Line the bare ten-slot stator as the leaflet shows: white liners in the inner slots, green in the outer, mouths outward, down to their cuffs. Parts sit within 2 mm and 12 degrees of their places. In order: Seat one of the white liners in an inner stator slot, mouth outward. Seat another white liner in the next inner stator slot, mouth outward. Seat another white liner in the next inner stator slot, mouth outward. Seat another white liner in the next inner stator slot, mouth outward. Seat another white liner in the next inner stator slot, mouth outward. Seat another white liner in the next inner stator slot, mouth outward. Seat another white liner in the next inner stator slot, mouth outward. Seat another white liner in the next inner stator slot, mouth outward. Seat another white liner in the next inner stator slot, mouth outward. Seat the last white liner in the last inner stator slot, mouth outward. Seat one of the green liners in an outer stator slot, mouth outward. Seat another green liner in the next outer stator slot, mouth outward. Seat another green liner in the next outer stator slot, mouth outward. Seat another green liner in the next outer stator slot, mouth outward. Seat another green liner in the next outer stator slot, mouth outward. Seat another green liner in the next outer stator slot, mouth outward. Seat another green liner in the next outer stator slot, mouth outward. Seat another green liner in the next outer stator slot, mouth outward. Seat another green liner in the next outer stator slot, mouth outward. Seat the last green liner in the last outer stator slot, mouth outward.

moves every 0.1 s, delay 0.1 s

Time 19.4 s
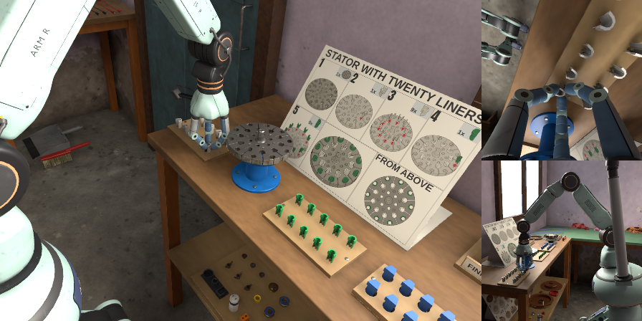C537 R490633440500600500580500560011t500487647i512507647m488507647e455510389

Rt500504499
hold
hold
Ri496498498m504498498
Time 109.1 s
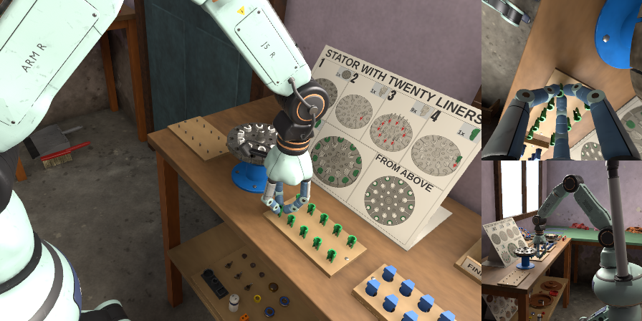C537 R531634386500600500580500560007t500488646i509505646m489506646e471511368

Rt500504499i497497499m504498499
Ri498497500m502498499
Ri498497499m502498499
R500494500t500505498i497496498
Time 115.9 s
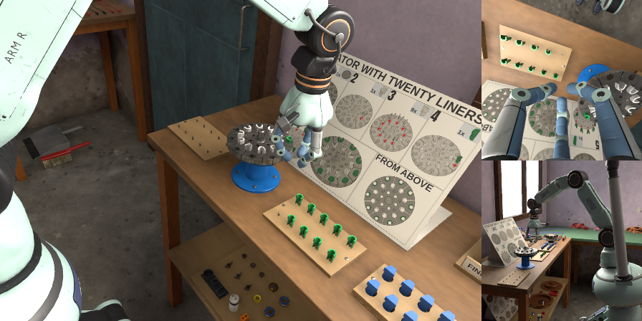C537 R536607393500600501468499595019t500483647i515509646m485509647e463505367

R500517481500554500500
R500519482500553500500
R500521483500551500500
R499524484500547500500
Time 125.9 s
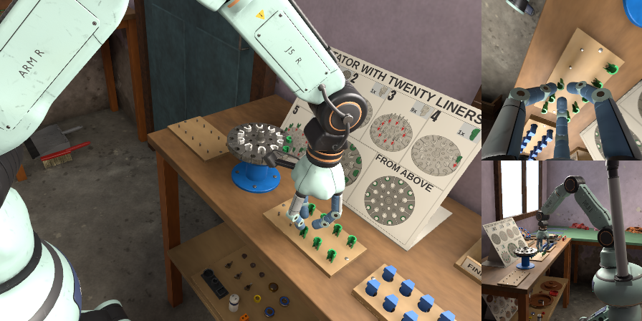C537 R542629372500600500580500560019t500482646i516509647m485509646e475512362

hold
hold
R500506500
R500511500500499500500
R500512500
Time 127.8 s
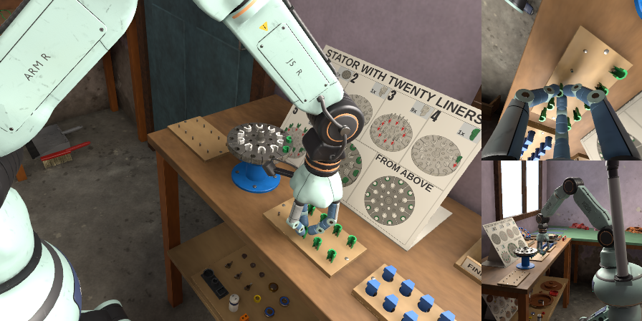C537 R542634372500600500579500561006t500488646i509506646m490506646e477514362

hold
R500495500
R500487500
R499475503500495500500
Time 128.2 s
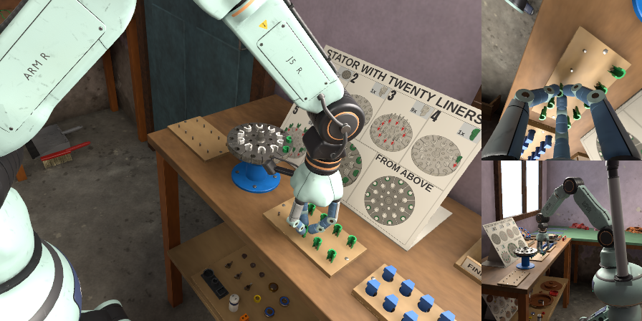C537 R542632372500600500579500561006t500488646i509505646m490506646e476514362

R496462508500487500500
R492456518500474500500
R487460530500460500500
R483464539499451500500
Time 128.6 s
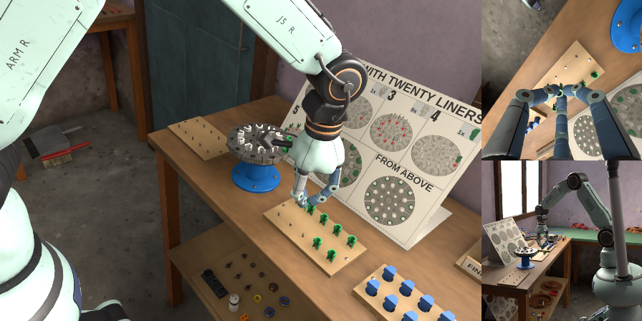C537 R539616378500600500558500581006t500488646i509505646m490506646e469508362

R481468541499450501500
R482475540500455501500
R482486539500461501500
R484498534500472501500
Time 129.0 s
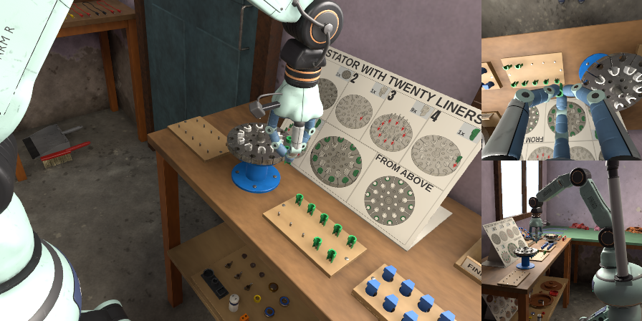C537 R530603395500600499491501600006t500488646i509505646m490506646e459502366

R488508528501484501500
R492512519501493500500
R496513509
R499509502
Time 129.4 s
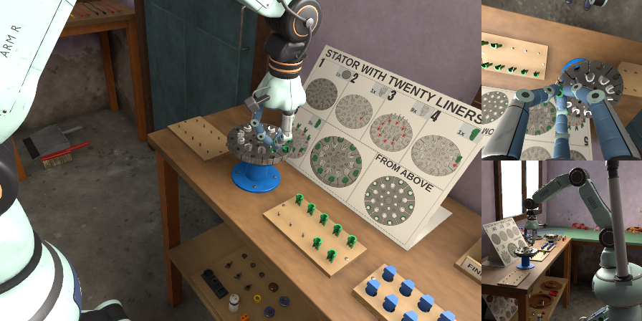C537 R525607406500600500469500595006t500488646i509505646m490506646e458503369

Ri496496498
hold
hold
R500500500500499500500
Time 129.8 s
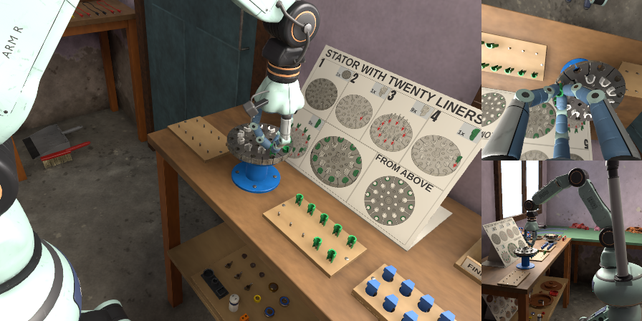C537 R525608406500600500469500595007t500488646i509505646m490506646e458503370

hold
R500500500500500500500
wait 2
R500501500500498500500
R499501501500496500500
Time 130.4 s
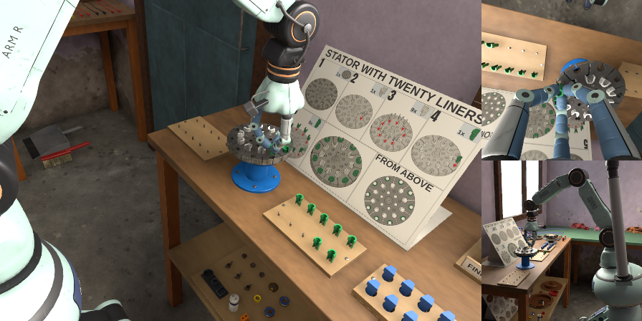C537 R525608406500600500468500595007t500488646i509505646m490506646e458503370

R499501501500497500500
R500501500
R500502500
R500503500
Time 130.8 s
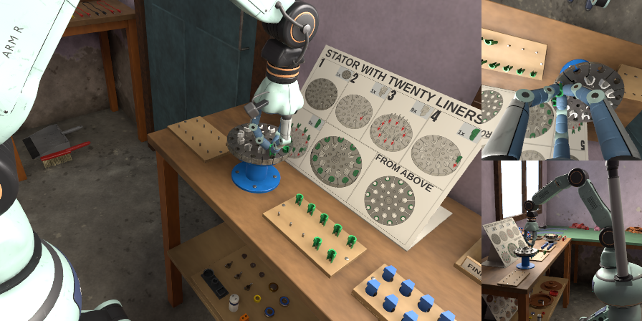C537 R525609406500600500465500594007t500488646i509505646m490506646e458503370

R500503500
R500503500
hold
R500501500
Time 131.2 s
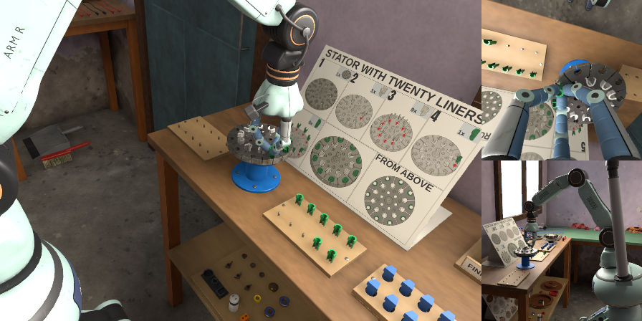C537 R525610406500600500465500594007t500488646i509505646m490506646e459504370

hold
hold
R500502500t500503499i498498499m503498499
R500504500t500500499i499500500m501500500
R500504500t500498500i502501500m498501500
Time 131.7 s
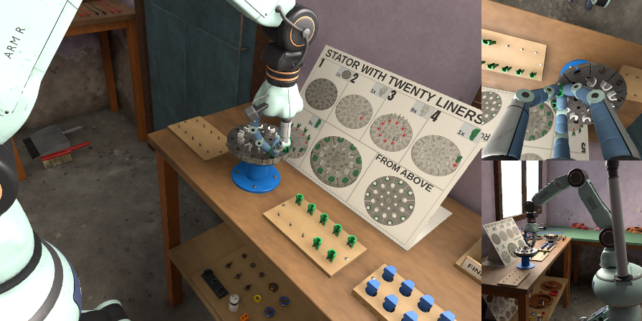C537 R525610406500600500465500594007t500488646i509505646m490506646e459504370

Rt500496500i504502500m496502500
Rm495502500
hold
Rm495503502
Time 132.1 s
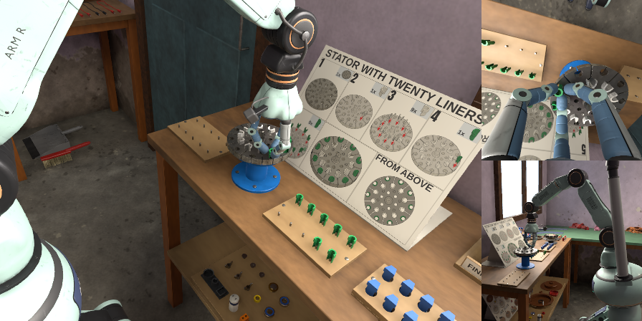C537 R525611406500600500465500594012t500484646i512507646m490506645e459504371

Rm494503502
hold
Rm493504503
Rm493504503
hold
Rm492504504
R500500500
R501493499m492505504
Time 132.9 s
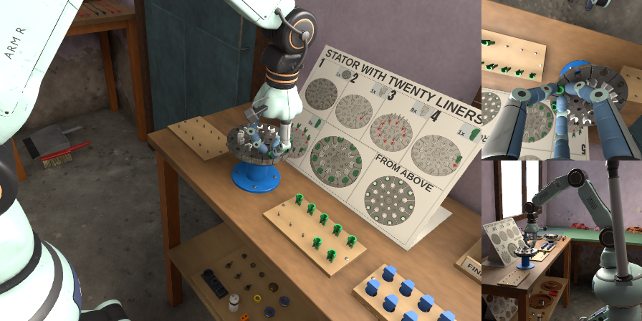C537 R525611406500600500465500594015t500483646i514507647m488507645e459504370

R504486495500501500500m492505504
R511485480500509500500i501501500m497502501
R518489464500520500500m503498499
R523500455500534500500t500499500m504497498
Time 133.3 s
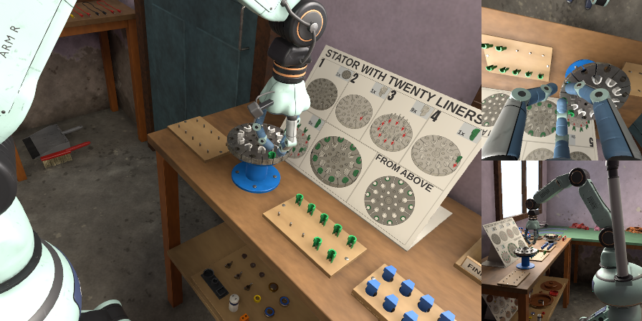C537 R528606400500600500474500597021t500483646i514507647m481511649e458503368

R524513451500546500500i501501500
R523522453500550500500
R522526455500550500500
R520525461499543500500
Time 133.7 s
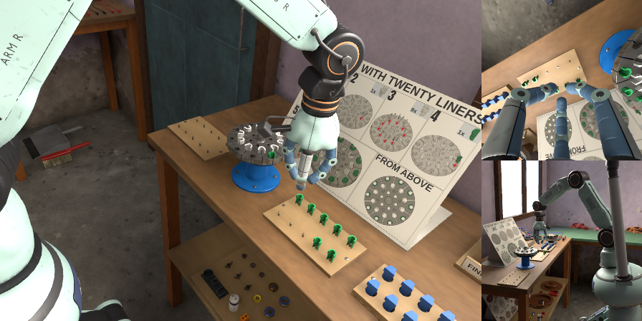C537 R539612379500600501542500591019t500483646i515508647m484509647e465505363

R518524466499536500500
R513525474500524499500
R508526483500513499500
R504521492
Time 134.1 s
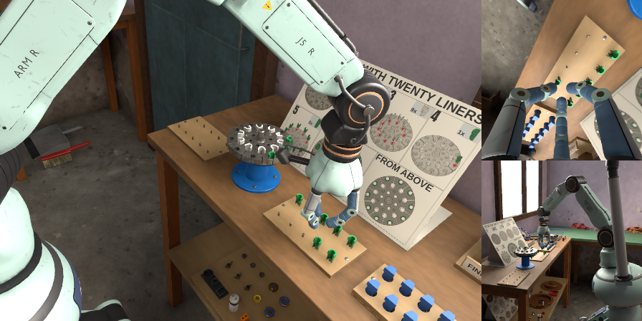C537 R546623366500600501578500563019t500483646i515509647m484509647e474511359

R502515497499501500500
R500507499
hold
hold
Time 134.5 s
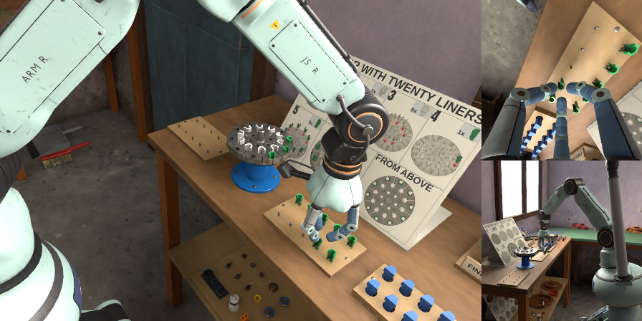C537 R547629365499600500580501561019t500483646i515509647m484509647e478515359

hold
hold
R500506501
R500512501
R500512501500499500500
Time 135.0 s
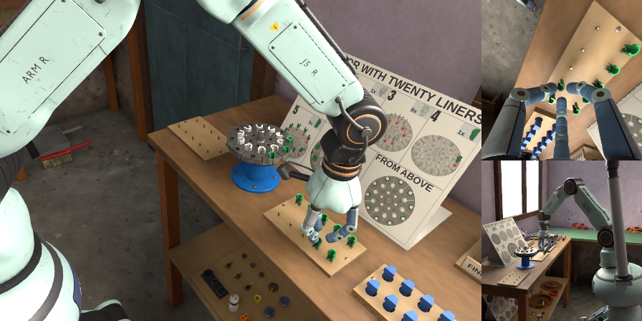C537 R547630365500600500579500561019t500483646i515509647m484509647e478515359

R500509500
hold
hold
hold
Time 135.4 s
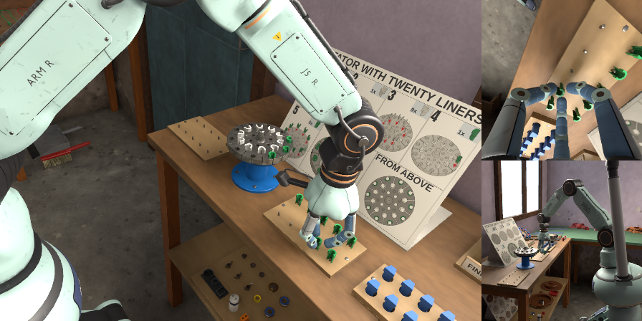C537 R547634365500600500579500561019t500483646i515509647m484509647e480517359

Rt500505500i496498500m505497500
hold
Ri496498500m505497500
Rt500501500i499499499m502499499
Rt500504498i495497497m506497497
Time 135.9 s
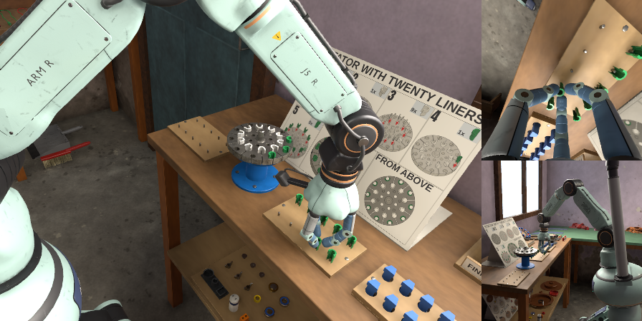C537 R547633365500600500579500561011t500487646i512507647m488506647e480517359

Rt500505497i493496496m508496495
hold
Rt500504498m505497497
hold
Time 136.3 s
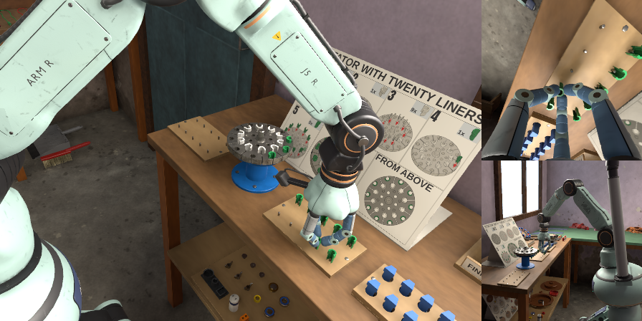C537 R547633365500600500579500561007t500488646i510506646m491506645e480517359

Rm503497499
R500495500i497497498
R500485500
R496472505500498500500
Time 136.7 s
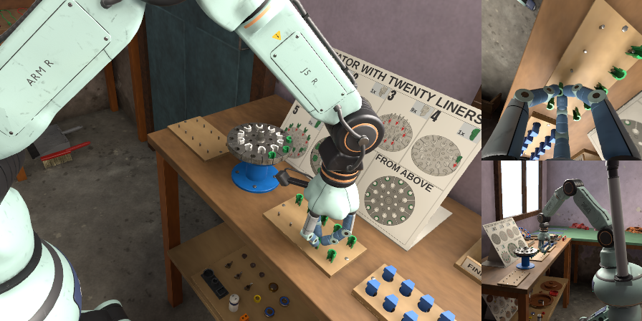C537 R547633365500600500579501561005t500488645i509505645m492505646e479516359

R489460514500494500500
R481457526500488500500
R473462537500481500500i497496499m503496498
R468468544500478500500
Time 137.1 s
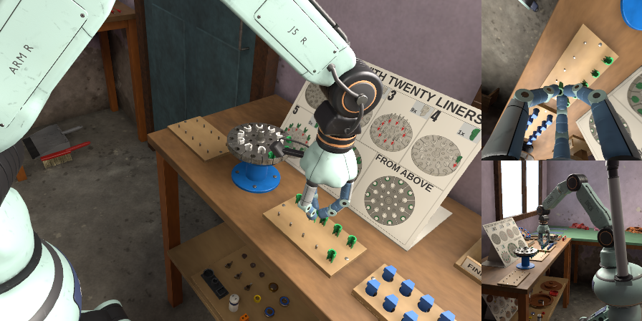C537 R542617371500600500573500569006t500488646i509506645m492505646e470508361

R466470547500477501500
R466476547500478501500
R466486547500479501500
R469497542501484501500
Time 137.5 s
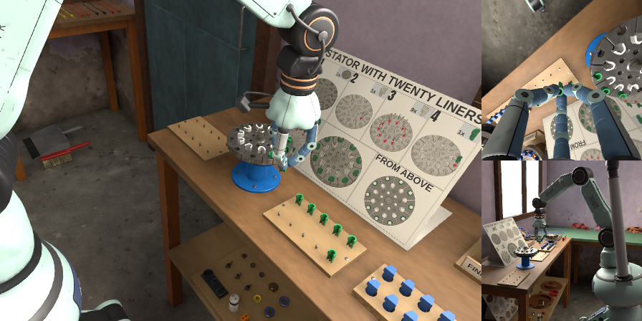C537 R527604390501600499546500589006t500488646i509505646m492505646e455500364

R475505534501491501500
R484511522501496501500
R492513511t500505498i497496497m502497498
R498511503
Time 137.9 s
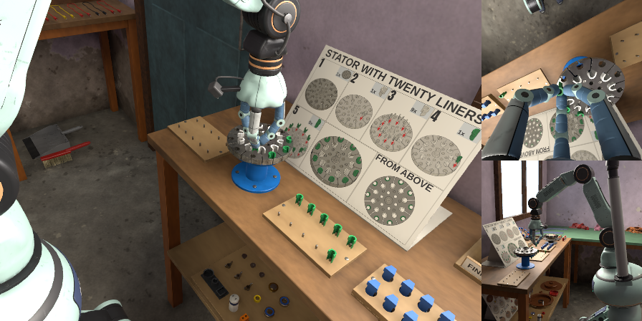C537 R516605405500600500530500595006t500488646i509505646m492505646e451499367

hold
hold
hold
hold
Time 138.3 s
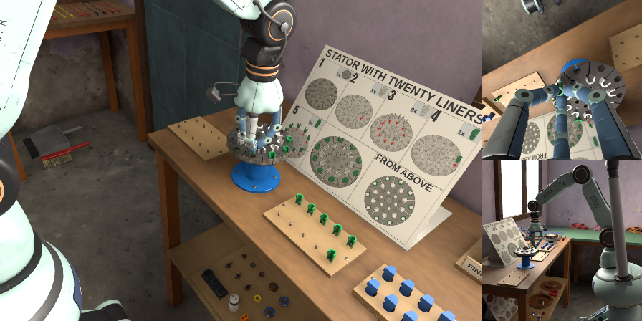C537 R515608405500600500530500595006t500488646i509505645m492504645e452500368

hold
R501500500500505500500m501497499
R501500500500511500500i498495499
R501501500500513500500
R501501500500512500500
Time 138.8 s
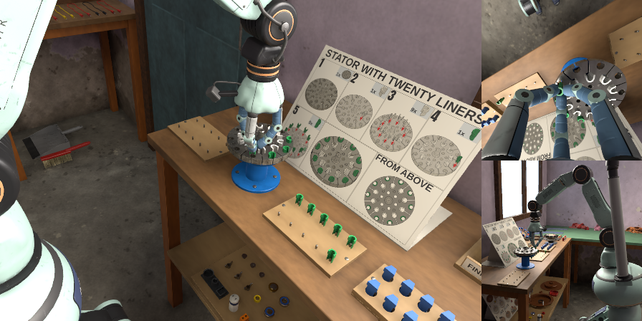C537 R515608405500600500538500593006t500488646i509505645m491504645e452500368

R501501500500508500500
hold
R500501500
R500502500
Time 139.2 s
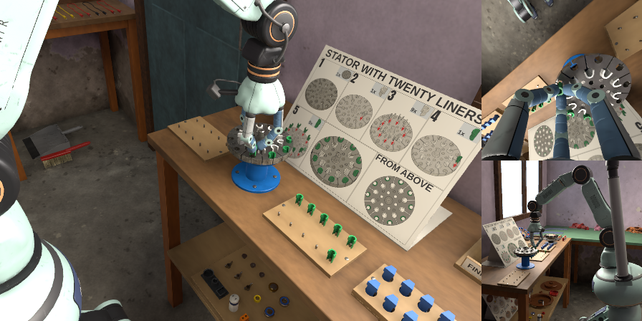C537 R516609405500600500549500587006t500488646i510505646m491504645e453500368

R500503500
R500503500
hold
hold
